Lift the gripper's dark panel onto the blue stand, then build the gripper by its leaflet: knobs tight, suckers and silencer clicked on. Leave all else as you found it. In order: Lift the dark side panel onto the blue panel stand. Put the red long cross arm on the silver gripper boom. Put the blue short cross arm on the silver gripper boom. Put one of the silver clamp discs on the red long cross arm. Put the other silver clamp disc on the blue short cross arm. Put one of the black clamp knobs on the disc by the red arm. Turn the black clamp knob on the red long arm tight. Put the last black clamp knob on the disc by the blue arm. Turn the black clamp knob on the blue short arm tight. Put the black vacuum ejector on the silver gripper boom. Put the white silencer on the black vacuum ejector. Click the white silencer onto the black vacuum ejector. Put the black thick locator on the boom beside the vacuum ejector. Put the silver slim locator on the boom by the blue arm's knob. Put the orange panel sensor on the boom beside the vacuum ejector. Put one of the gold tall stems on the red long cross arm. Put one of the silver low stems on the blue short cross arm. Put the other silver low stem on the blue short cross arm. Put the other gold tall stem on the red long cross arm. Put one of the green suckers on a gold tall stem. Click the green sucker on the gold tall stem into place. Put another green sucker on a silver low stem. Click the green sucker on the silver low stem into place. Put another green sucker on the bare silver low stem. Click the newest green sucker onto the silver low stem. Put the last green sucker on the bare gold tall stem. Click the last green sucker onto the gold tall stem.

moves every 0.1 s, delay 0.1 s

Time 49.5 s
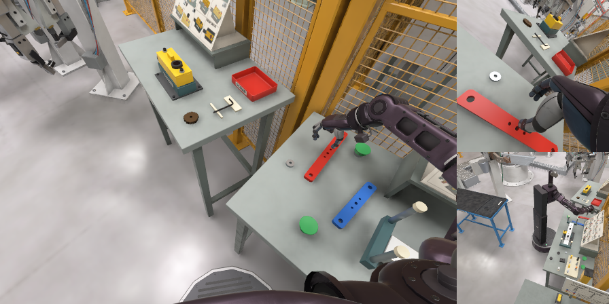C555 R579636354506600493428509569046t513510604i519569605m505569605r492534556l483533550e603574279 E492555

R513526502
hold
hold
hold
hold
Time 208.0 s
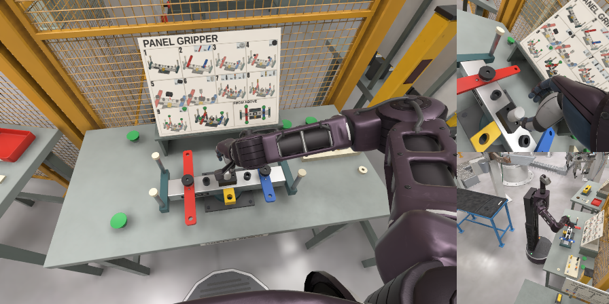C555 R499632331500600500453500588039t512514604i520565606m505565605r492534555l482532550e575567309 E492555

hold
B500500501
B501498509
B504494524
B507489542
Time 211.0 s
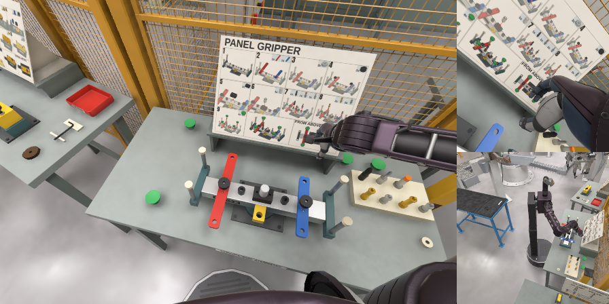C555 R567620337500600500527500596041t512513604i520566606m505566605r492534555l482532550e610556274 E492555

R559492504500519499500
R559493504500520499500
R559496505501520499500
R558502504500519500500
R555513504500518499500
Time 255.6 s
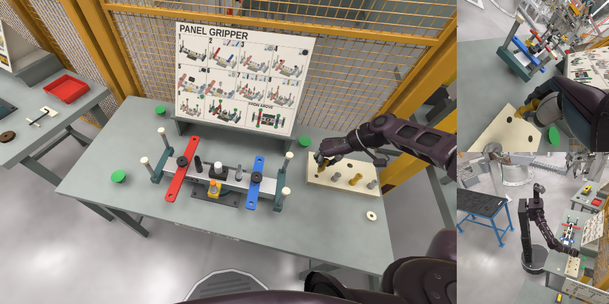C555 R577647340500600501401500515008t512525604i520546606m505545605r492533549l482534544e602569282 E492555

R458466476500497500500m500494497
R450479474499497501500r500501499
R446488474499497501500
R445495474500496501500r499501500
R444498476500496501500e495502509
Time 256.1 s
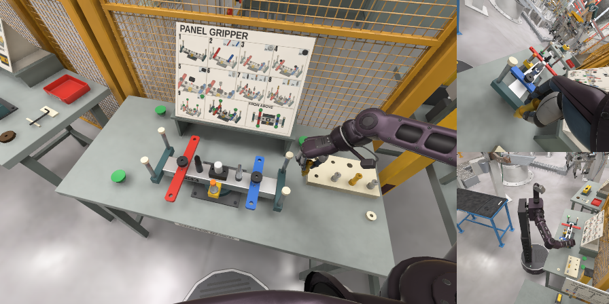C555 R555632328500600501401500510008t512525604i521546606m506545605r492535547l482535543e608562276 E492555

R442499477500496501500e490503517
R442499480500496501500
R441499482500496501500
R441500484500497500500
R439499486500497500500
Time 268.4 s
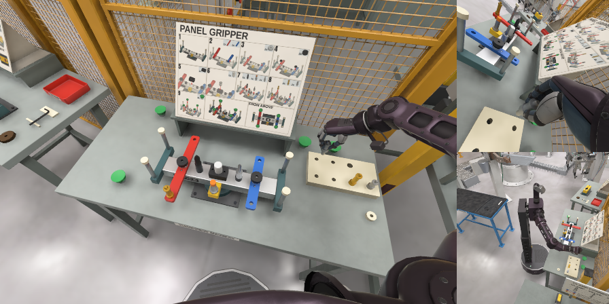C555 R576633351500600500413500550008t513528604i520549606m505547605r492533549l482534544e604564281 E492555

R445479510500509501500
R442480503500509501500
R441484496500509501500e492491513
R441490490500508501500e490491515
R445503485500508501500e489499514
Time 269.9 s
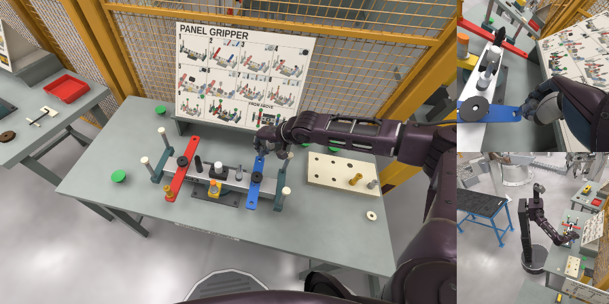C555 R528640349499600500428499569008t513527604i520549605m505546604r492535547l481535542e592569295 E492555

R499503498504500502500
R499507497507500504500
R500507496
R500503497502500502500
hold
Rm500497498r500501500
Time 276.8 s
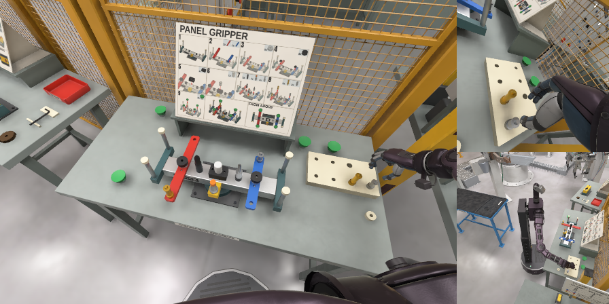C555 R620647333500600501455499589033t513516604i519562605m505562605r492534555l483533550e609582255 E492555

R503510496
hold
hold
hold
hold
hold
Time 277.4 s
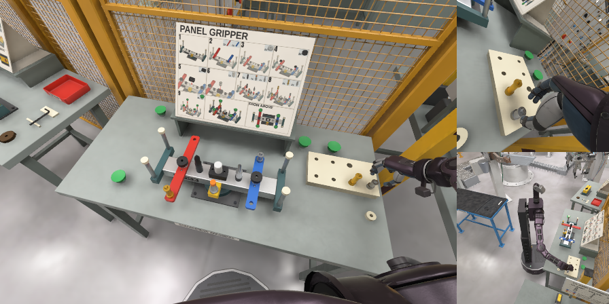C555 R622652331500600500456500590033t513516604i519562605m505562605r492534555l483533550e607586255 E492555

hold
R498499501
hold
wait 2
R500511501t500504500i501495500m500496500
R501523503
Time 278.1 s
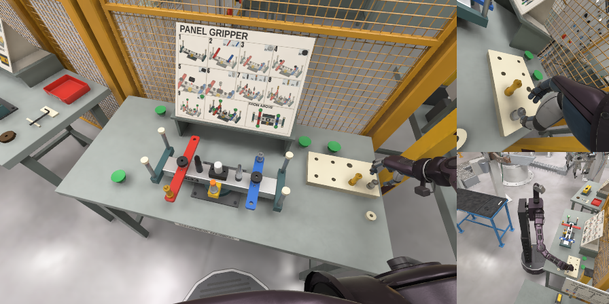C555 R622651331500600500456500590033t513516604i519562605m505562605r492534555l483533550e607586255 E492555

R500529503t500504500i500495500m500496500
R499526502t500503500i500495500m500496500
R498516500500499499500t500503500i500495500m500496500
Rt500498500i500495500m500496500
Ri500495500m500496500
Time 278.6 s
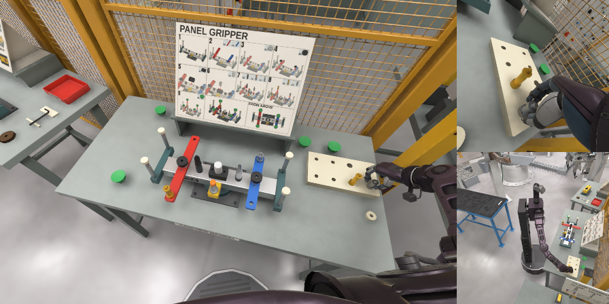C555 R623663332500600500455500590021t513521604i520554605m505555605r492534555l483533550e601593262 E492555

Ri500495500m500496500
Ri500495500m500496500
Ri500494500m500496501
Ri500494500m500496501
Ri500495499m500495500
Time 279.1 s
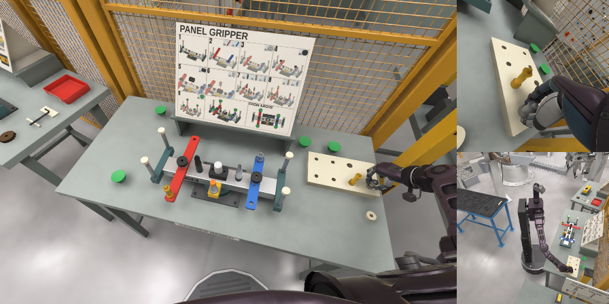C555 R623663332500600500455500589017t513518604i520546606m505549605r492534555l483533550e601593262 E492555

Ri499499499m500494499
Rt500502500i499498499m500499499
Rt500507499i499496499m500499499l500500499
Rr500500497l500500498
Rt500507499i499495499m500498499
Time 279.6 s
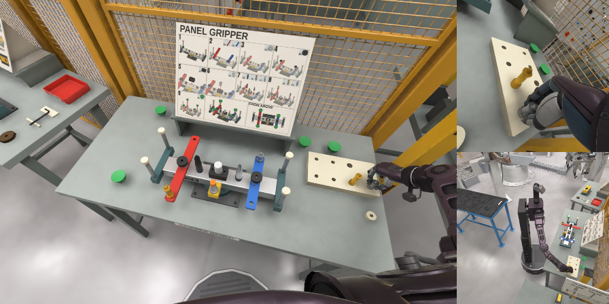C555 R623663332500600500455500589011t513521604i520544606m505545605r492534555l482533550e601593262 E492555

Rt500507499i498494498m500496499l500500498
Rt501508499i498493498r500500498l500500498
Rt501509498r500500498
Ri498493497r500500498l501500498
Rr500500498
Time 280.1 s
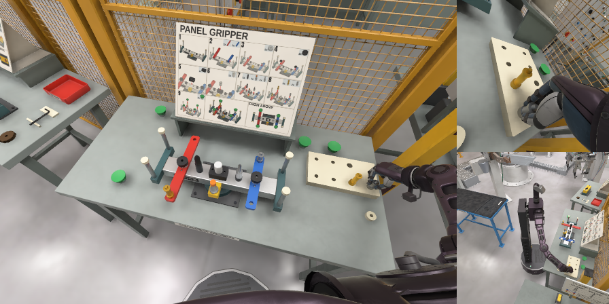C555 R623663332500600500455500590009t513521604i521543606m506543605r492534551l482533547e601593262 E492555

R499496499r500500498l500500498
R499478499
R498457500
R491445501500498500500t502509498i498493497m499498498r499501499l500501498
R480447503500496500500t502511498i497492497m499497498
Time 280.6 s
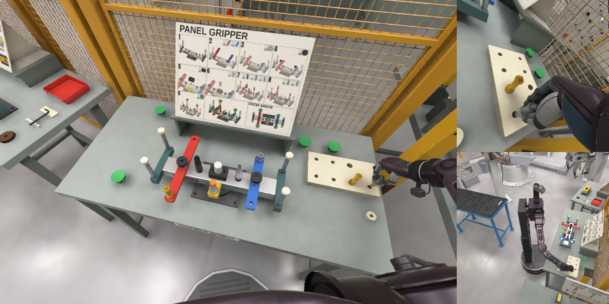C555 R623655332501600500455500590009t512522604i520543606m506543605r492534549l482533545e605588257 E492555

R468454505500494500500t502512497m499496498e516468490
R459462507500492501500t502513497i497491497r500501499l500501499e512471496
R452471507500490501500
R448479506500488501500i498490496r500501499
R445485503500487500500
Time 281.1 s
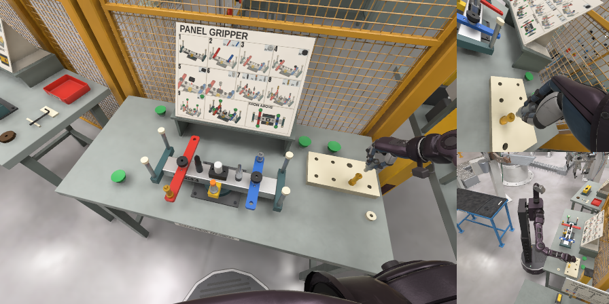C555 R605633335501600500444500583008t512522604i520543606m505542604r492535547l482535543e612573253 E492555

R443489502500487500500
R442491499500487500500
R442492497500487501500
R443493494500487501500
R442493493501487501500
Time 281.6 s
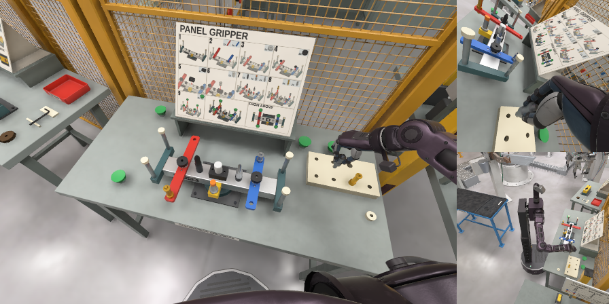C555 R578629334501600500428501569008t512522604i521542606m505542604r492535547l482535543e612572257 E492555

R443493490501487500500
R444493487500487500500
R444493484500487500500t504513496i496491496m500498499r500501500
R446493482500487501500
R447493479500487501500
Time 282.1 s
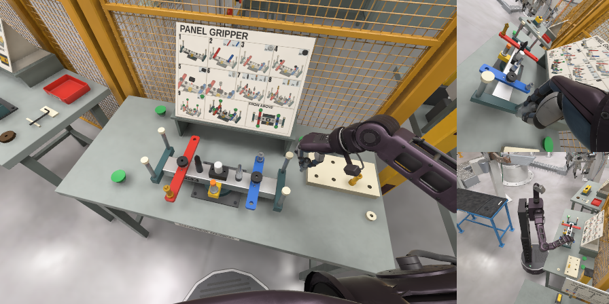C555 R551626328502600501414501552008t513522604i520543606m505542604r492536547l482535543e608580262 E492555

R448494476500487500500
R449498474500488500500
R450503473500488500500
R454514473500488501500t501512497i498488495m500499499
R459524474500489501500
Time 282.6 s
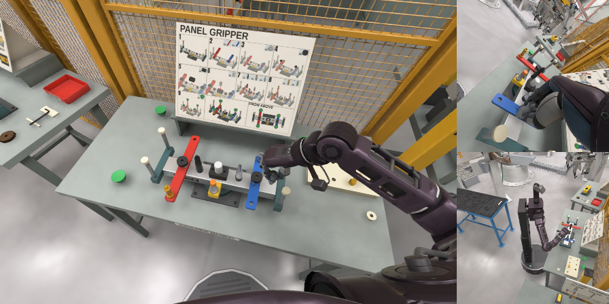C555 R526625316501600501405501532008t514522604i520544606m505542604r492536547l482535543e600591269 E492555

R472534482499493500500
R485537490
R494527496500499500500
R498513498
Rt504512497i493489495
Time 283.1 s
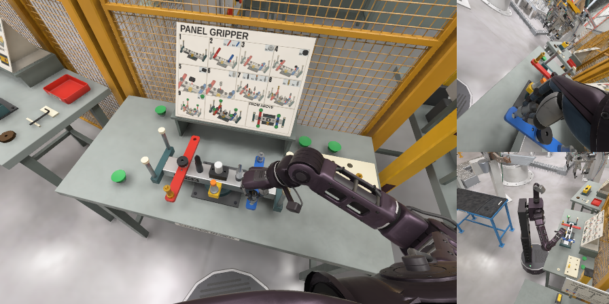C555 R517639310501600501403501524007t512523604i523541605m505543604r492536547l482535543e593601267 E492555

hold
hold
R500503499502500502500i502490497
R500507499504500504500
R500507499504500503500
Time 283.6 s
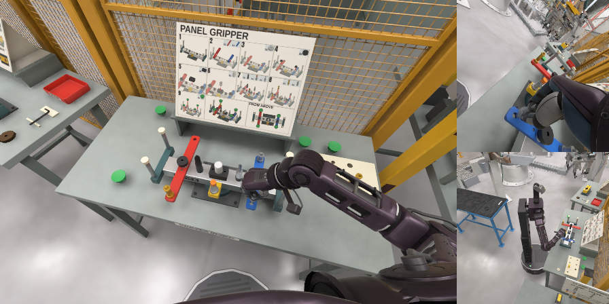C555 R517641310499600503403498524009t514521604i517544606m505543604r492536547l482535543e593601266 E492555

Rt500513497i498489495
R499500499
hold
hold
hold
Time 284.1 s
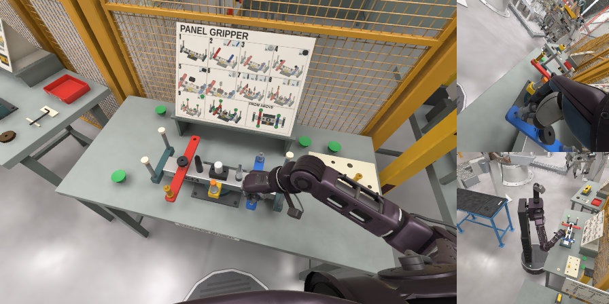C555 R517642310497600505403496524009t513521604i518543606m505543604r492536547l482535543e594601264 E492555

hold
R498501500
R497502500499500499500
R497504500
R498504500
R499503500t500513497m501499500
hold
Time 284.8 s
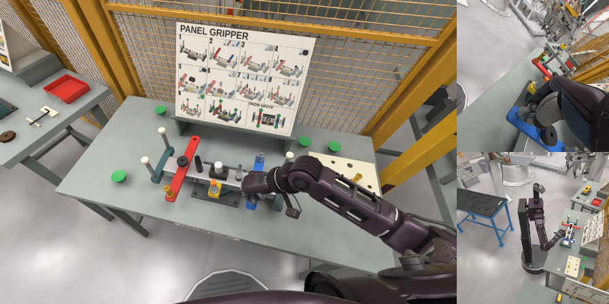C555 R517643310498600504403497524009t513522604i518543606m505543604r492536547l482535543e593602264 E492555

hold
hold
R499505499
R499509499
R500512499
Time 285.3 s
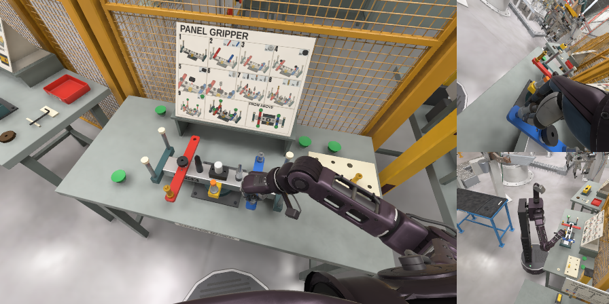C555 R517644310498600505403497524009t511522604i518543605m506544604r492536547l482535543e593602264 E492555

R499510500
R499507500
hold
hold
hold
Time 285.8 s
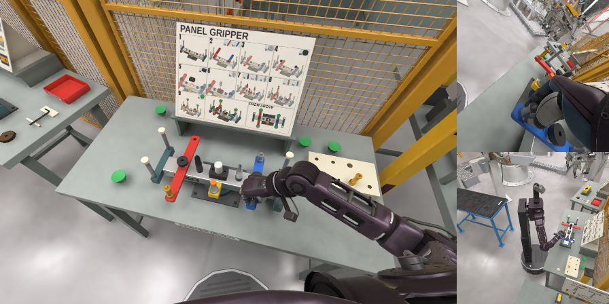C555 R517649310498600504403497524009t511522604i518543605m506544605r492536547l482535543e592604263 E492555

R499501500
Rt503513497m499497499
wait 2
Rt502507498i500495498m500499499
Rt499500500i500499500m501500500
Rt500498500i500502500m501502500
R499500500t500496500i500504500m500504500
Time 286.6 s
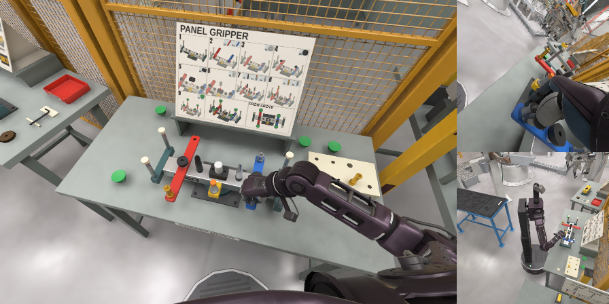C555 R517649310498600505403497524010t511521604i519544606m505544605r492536547l482535543e592604263 E492555

Rt501491500i500514499m500515500r500500501l500500501
Rt501490500i501522499m500519500r500500503l500498504
Rt501496500i500516499m500513500r500499504l500499503
Rt501503500i501507500r500498506l501499505
hold
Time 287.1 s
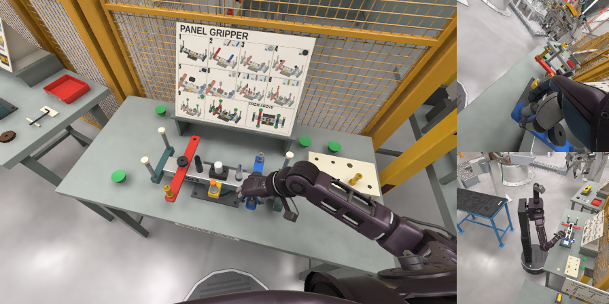C555 R517649310498600504403497524036t512512604i519560605m506560605r492536549l482534545e592604263 E492555

Rl501499503
Ri500499500r500500502
Rm500500501l500500501
R499488499
R500467499
R504451501
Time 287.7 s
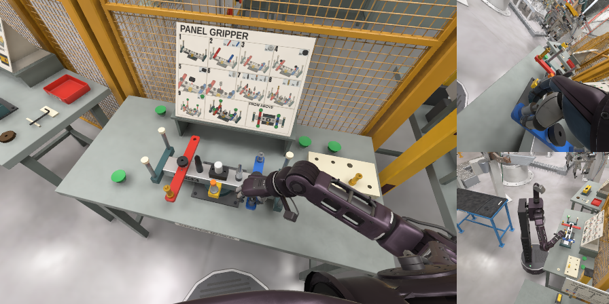C555 R517648310498600504403497524034t513516604i520563605m506563605r492534555l482533550e592603263 E492555

R511447503500502500500e514479510
R522455506499504500500
R535468510499506500500
R546481513499507499500
R552494514499508499500
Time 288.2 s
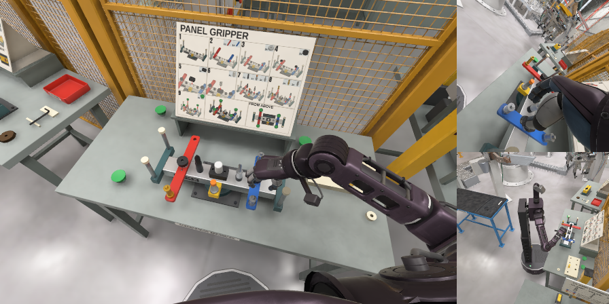C555 R525626312498600504404497528034t513516604i520563605m506563606r492534555l482533550e601592266 E492555

R552504514499509500500
R552510514499509500500
R552512515499509499500
R551513515500509499500
R552513515500509499500e507478492
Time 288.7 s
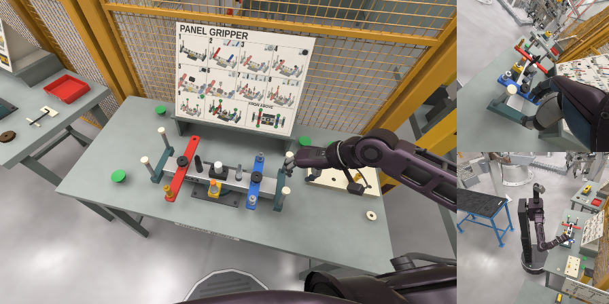C555 R550627319499600503409498542034t513516604i520563605m506563606r492534555l482533550e612572259 E492555

R552513515499509499500e504488494
R552513514499508499500
R552513514499508499500
R551513514499509499500
R551514514499509499500
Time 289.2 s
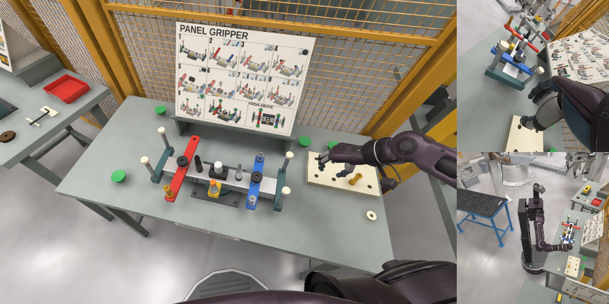C555 R577633326500600502416499555034t513516604i520563605m506563606r492534555l482533550e614567255 E492555

R550514514500508499500
R550516514500508499500
R546519513499508499500
R537525511499507499500
R522523507499504499500
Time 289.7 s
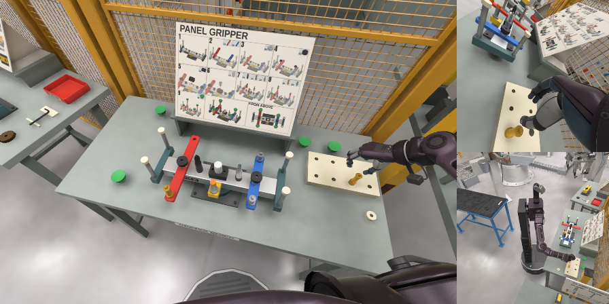C555 R602641334500600501425499566034t513516604i520563605m506563606r492534555l482533550e610578258 E492555

R509514503
hold
hold
hold
hold
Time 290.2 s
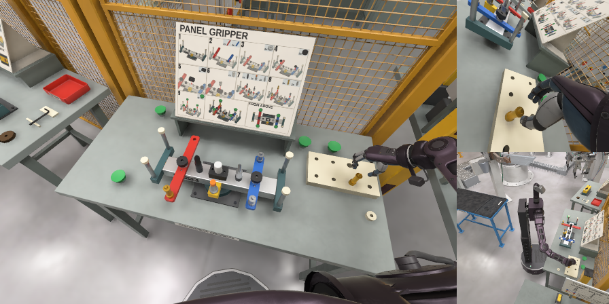C555 R608647335500600500427500569034t513516604i520563605m506563606r492534555l482533550e607583262 E492555

R499513499t500505500i500496500m500494500
R499526498
R498534498500501501500i500496500m500494499
R498530499t500504500i500496500m500494499
R498519500t500504500i500496500m500494500
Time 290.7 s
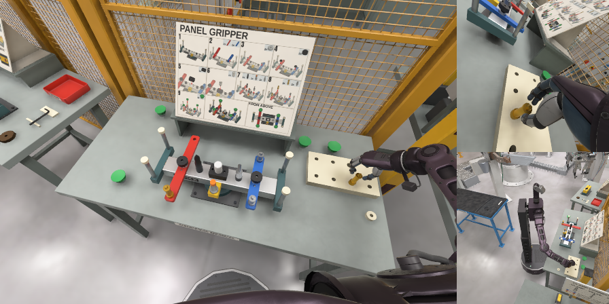C555 R608655335500600500428500569025t513521604i520559605m506557605r492534555l482533550e603588264 E492555

R498507500t500504500i500496500
Rt500499500i500495500m500495500
Ri500495500m500495500
Ri500495500m500495500
Ri500495500m500495500
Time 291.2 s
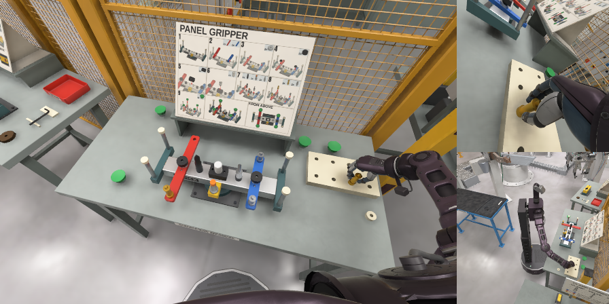C555 R608660335500600500428500569015t513522605i520552605m506549605r492534555l482533550e601591265 E492555

Ri500495500m500494500
Ri500495500m500500499
Ri500495500
Rt500504499i500499499m499497499
Rt501509498i499497498m499494499r500500499l500500499
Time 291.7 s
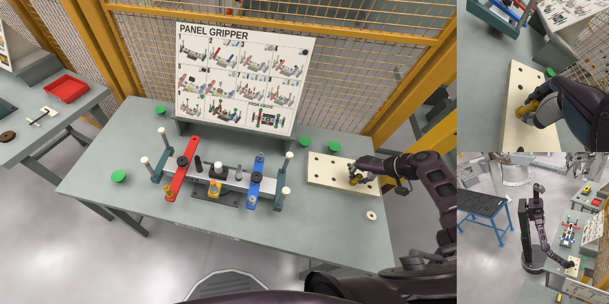C555 R608660335500600500428500569012t513521605i520546606m506545605r492534555l482533550e601591265 E492555

Rr500500497l500500498
hold
R497489500t501509498i499495498m500496498l501500498
R492470502t501510498r500500498l501501498
R481459505t500510498m500496498r500500498e519474487
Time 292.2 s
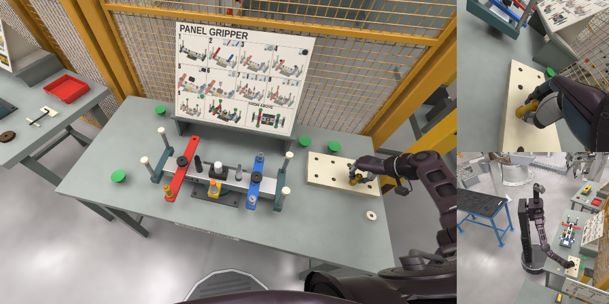C555 R608660335500600500428500569009t513523604i520546605m505542605r492534553l482533548e601591265 E492555

R465462509m500495497r500500498l500500498
R453471512t500512497i498494498r500500498l500500498
R448475514t501513497i498493498m499494497r500500498
R447477515t501514496m499493496r500500498l500500498
R448478516i499493497r500501498l500501499
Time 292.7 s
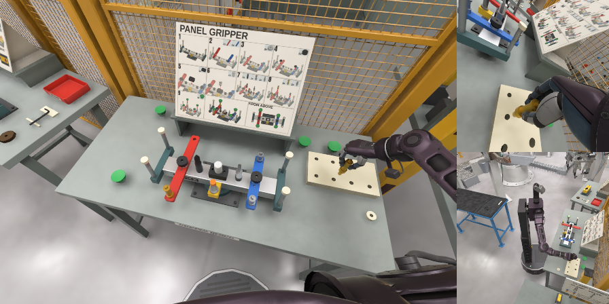C555 R591643340500600500428500569008t513524604i520546605m506542605r492534550l482534545e607582262 E492555

R448478515m499493496l500501499
R447478515t500513496
R447479515
R447479515r499501499
R447479515
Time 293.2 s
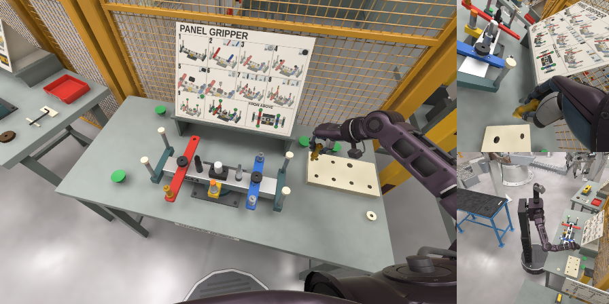C555 R566633347500600500428500570008t513524604i520546605m506542605r492535548l482535543e604584270 E492555

R447479515
R447482515
R447487515501499500500
R457492512
R477496506
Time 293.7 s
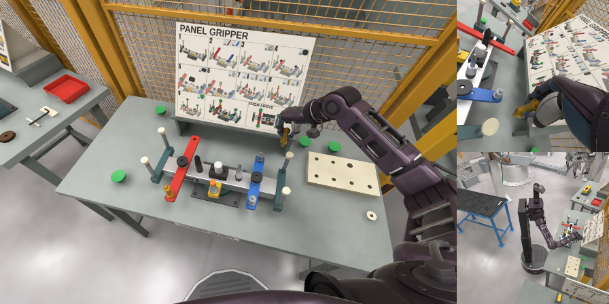C555 R541625355500600500428500569008t513524604i520546605m506542605r491536547l482535543e592590283 E492555

hold
hold
hold
hold
hold
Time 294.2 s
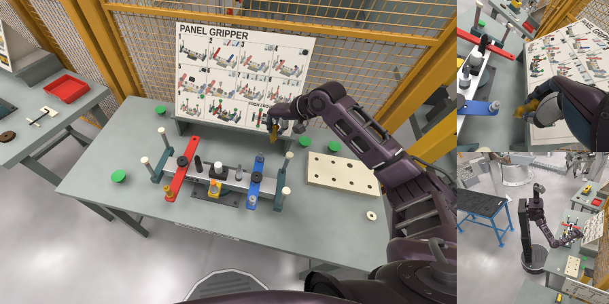C555 R535624356500600501428500569008t513524604i520546605m506542605r491536547l482535543e588591286 E492555

R499499498
hold
hold
Rt501513496i498494498m499492495
hold
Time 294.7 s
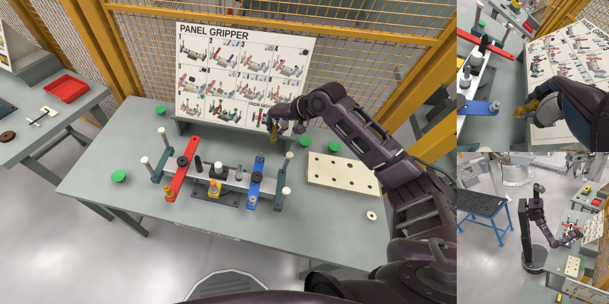C555 R535624356500600501428499569008t513524604i520546605m506542605r491536547l482535543e588591286 E492555

B500500501
B503501509
B507502523
B512504541
B516505556
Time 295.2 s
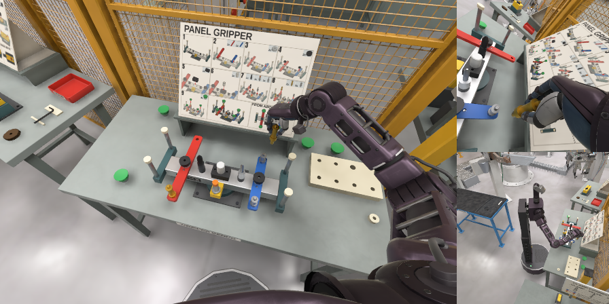C555 R535624356500600501428499569008t514523604i520546605m507542605r491536547l482535543e588591287 E492555

B519506566
B520507571
B520508573
B519507568
B517506559
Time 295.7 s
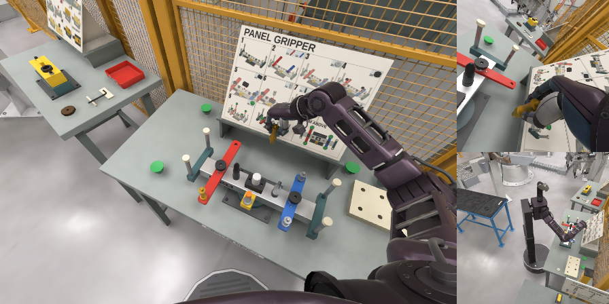C555 R535624356500600500428500569008t514523604i520546605m507542605r491536547l482535543e588591286 E492555

R500499498i499495498m497491494 B513504546
B508503530
B503501513
hold
Rt500514497i499493498m499494498
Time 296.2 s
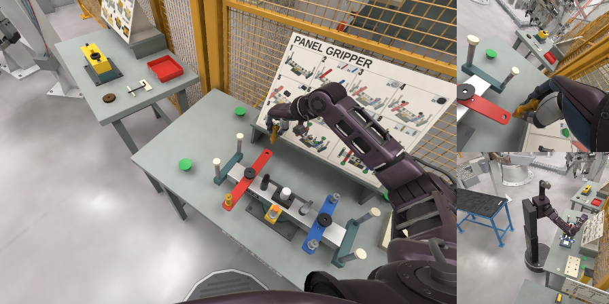C555 R536624355500600500428500569007t514524604i520547605m506540603r491536547l482535543e589591285 E492555

Ri498491497m500498500
Ri497489496m500500501
Rt499513496i497487495m500499500
hold
hold
